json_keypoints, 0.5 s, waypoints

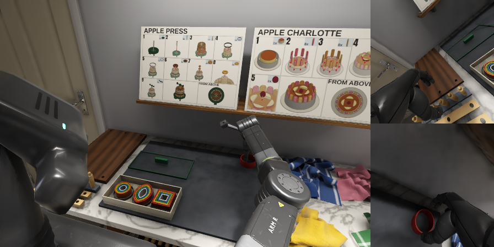R 745 -251 932, 7 -2 -100, 96 -25 7, 71, tips 15 4 125, 24 89 125, 6 89 125, -10 41 66, -21 39 60. L 432 382 1005, 1 -1 -100, -100 3 -1, 63, tips 15 -7 124, 24 -86 125, 6 -86 125, -10 -40 66, -21 -39 60. Base. Camera -76 -231 1505, 83 27 -48, 30 -95 -2
{"right": {"points": [736.9, -248.9, 1051.5, 701.2, -239.8, 928.6, 788.8, -263.0, 935.0], "thumb": [14.8, 3.6, 124.5], "index": [23.7, 89.5, 125.5], "middle": [6.3, 89.4, 125.3], "ring": [-10.2, 40.6, 65.7], "little": [-21.1, 39.2, 59.8]}, "left": {"points": [431.1, 383.0, 1124.9, 390.0, 383.1, 1004.6, 473.4, 381.0, 1005.1], "thumb": [14.8, -7.3, 124.1], "index": [23.6, -85.5, 125.4], "middle": [6.3, -85.8, 125.4], "ring": [-9.9, -40.5, 65.8], "little": [-21.5, -38.8, 59.9]}, "base": [0.0, 0.0, 0.000]}

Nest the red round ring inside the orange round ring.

{"right": {"points": [735.0, -249.6, 1023.5, 699.3, -240.5, 900.6, 787.0, -263.6, 907.1], "thumb": [14.9, 3.3, 124.5], "index": [23.6, 89.7, 125.5], "middle": [6.2, 89.0, 125.3], "ring": [-10.3, 40.7, 65.1], "little": [-20.8, 39.2, 59.7]}, "left": {"points": [431.0, 383.0, 1124.8, 389.9, 383.1, 1004.5, 473.7, 380.9, 1005.1], "thumb": [15.0, -7.5, 124.1], "index": [23.6, -85.7, 125.4], "middle": [6.2, -86.0, 125.4], "ring": [-10.1, -40.4, 64.9], "little": [-21.3, -38.7, 60.0]}, "base": [-0.1, -0.1, 0.000]}
